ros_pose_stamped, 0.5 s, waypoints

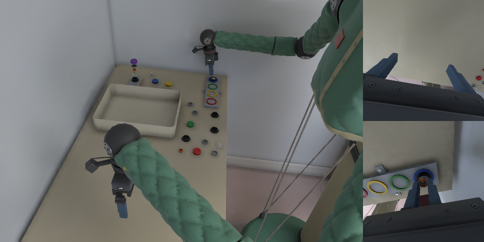R 509 -667 866, -19 0 -98, 0 -100 0, 18. L 716 367 1076, 0 0 -100, 0 -100 0, 110. Base. Camera 543 867 1803, 6 -75 -65, -99 -12 4
right_pose: {position: {x: 0.5088, y: -0.6670, z: 0.8656}, orientation: {x: -0.995, y: 0.002, z: 0.097, w: 0.001}}
right_gripper: {position: 0.0184}
left_pose: {position: {x: 0.7156, y: 0.3666, z: 1.0763}, orientation: {x: 1.000, y: 0.000, z: -0.001, w: 0.000}}
left_gripper: {position: 0.1100}
base: {forward: 0.0000, left: 0.0000, turn_left: 0.000}

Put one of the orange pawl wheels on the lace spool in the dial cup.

right_pose: {position: {x: 0.5029, y: -0.6673, z: 0.8575}, orientation: {x: -0.995, y: 0.001, z: 0.099, w: 0.000}}
right_gripper: {position: 0.0072}
left_pose: {position: {x: 0.7162, y: 0.3675, z: 1.0754}, orientation: {x: 1.000, y: 0.000, z: -0.001, w: 0.000}}
base: {forward: 0.0000, left: -0.0001, turn_left: 0.000}
